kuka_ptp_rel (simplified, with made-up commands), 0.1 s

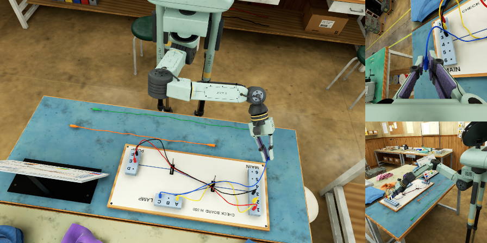R joints 14 108 -85 110 62 -71 -58, 716 407 960, 64 39 -66, -8 -83 -56, 11. Torso joints 591. Base. Camera 1247 90 1860, -58 -3 -82, -14 99 5

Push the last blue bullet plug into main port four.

PTP_REL {A1 1.59, A2 -1.12, A3 -0.94, A4 1.51, A5 -5.70, A6 -0.12, A7 -1.97}
GRIP(0.0)
